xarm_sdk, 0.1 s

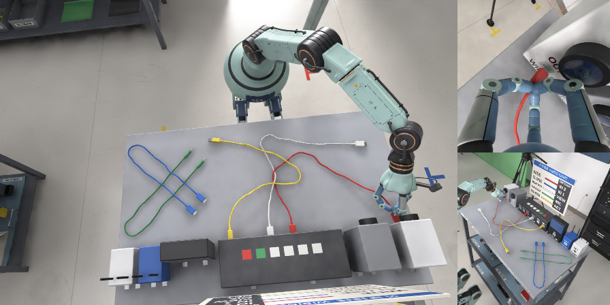R 712 305 38, 67 -2 -74, 24 -94 25, 1, tips 0 -10 132, 5 3 130, -8 6 133. Base. Camera 832 -162 948, -39 -2 -92, 10 99 -7
arm.set_servo_cartesian([712.1, 305.1, 38.0, 161.3, -38.8, 26.6])
arm.set_gripper_position(6)
arm.move_thumb(0.0, -9.5, 132.5)
arm.move_index(5.2, 2.9, 129.5)
arm.move_middle(-7.9, 6.3, 132.8)
base.move(0.0, 0.0, 0.0)

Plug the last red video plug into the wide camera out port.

arm.set_servo_cartesian([711.8, 305.0, 37.8, 161.3, -39.0, 26.6])
arm.set_gripper_position(0)
arm.move_thumb(0.0, -1.5, 127.4)
arm.move_index(-1.8, -1.1, 125.5)
arm.move_middle(2.1, -1.8, 124.8)
base.move(0.3, 0.0, 0.0)
